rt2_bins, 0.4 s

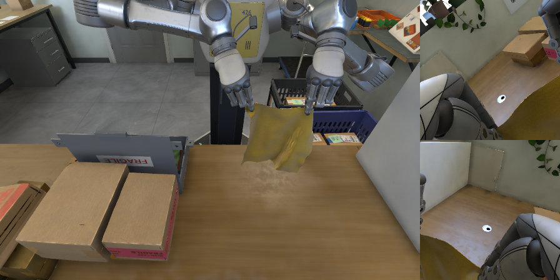R 617 16 350, -1 38 -93, 100 3 1, 0, tips 17 43 136, 19 56 136, 7 48 68, -11 46 60. L 632 167 353, 13 -3 -99, -97 20 -14, 0, tips 17 -42 136, 18 -56 136, 7 -47 73, -11 -44 64. Base. Camera 1099 -71 682, -72 -3 -69, -3 100 -1

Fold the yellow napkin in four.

0 128 127 128 126 128 128 255 128 128 128 128 128 128 128 128 128 128 128 128 128 127 126 124 129 128 254 128 128 128 128 128 128 128 128 125 128 127 126 128 128 128
